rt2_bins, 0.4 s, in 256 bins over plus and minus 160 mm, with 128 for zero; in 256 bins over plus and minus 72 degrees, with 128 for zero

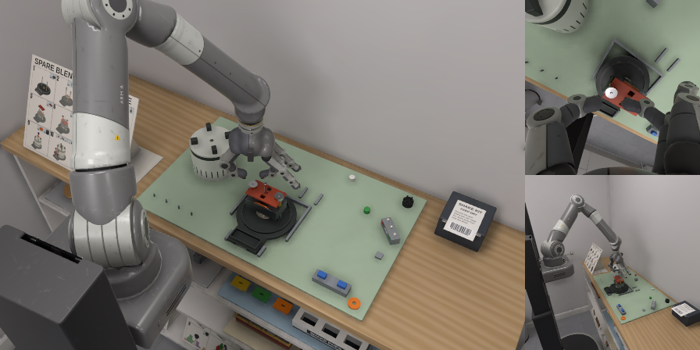R 518 -42 156, 1 0 -100, 40 -91 0, 31, tips 0 -28 158, 30 113 167, 0 25 160, -30 111 168. Base. Camera -338 -505 1197, 61 31 -73, 43 -90 -2

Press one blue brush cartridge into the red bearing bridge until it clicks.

0 128 128 138 128 128 128 205 128 128 128 128 130 126 128 128 128 128 134 123 128 128 128
